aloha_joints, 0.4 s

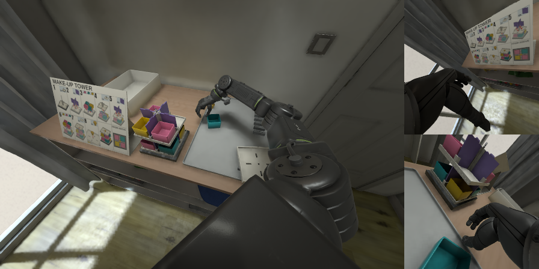R joints 49 59 -44 64 108 -71 -66, 555 -400 77, 2 11 -99, 56 83 10, 20, tips 12 23 104, 20 55 105, 6 56 105, -8 34 55, -18 32 50. L joints -24 127 29 118 89 -50 57, 504 264 288, 0 0 -100, -100 0 0, 81, tips 13 10 103, 18 -89 104, 3 -90 105, -11 -90 102, -24 -88 86. Torso joints 738. Base. Head -38 49. Camera 115 -49 565, 52 -40 -76, -61 -79 0
[-0.416, 2.225, 0.506, 2.063, 1.554, -0.865, 0.987, 1.00, 0.013, 0.010, 0.103, 0.018, -0.089, 0.104, 0.003, -0.090, 0.105, -0.011, -0.090, 0.102, -0.024, -0.088, 0.086, 0.848, 1.030, -0.759, 1.123, 1.877, -1.233, -1.145, 0.25, 0.012, 0.023, 0.104, 0.020, 0.055, 0.105, 0.006, 0.056, 0.105, -0.008, 0.034, 0.055, -0.018, 0.032, 0.050, 0.738, 0.000, 0.000, 0.000, -0.662, 0.854]

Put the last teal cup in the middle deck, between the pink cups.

[-0.417, 2.225, 0.506, 2.063, 1.555, -0.865, 0.987, 1.00, 0.013, 0.010, 0.103, 0.018, -0.089, 0.104, 0.003, -0.090, 0.105, -0.011, -0.090, 0.102, -0.024, -0.088, 0.086, 0.877, 1.060, -0.784, 1.134, 1.817, -1.297, -1.188, 0.26, 0.012, 0.022, 0.104, 0.020, 0.056, 0.106, 0.006, 0.056, 0.105, -0.008, 0.034, 0.054, -0.018, 0.033, 0.049, 0.738, 0.000, 0.000, 0.000, -0.660, 0.853]
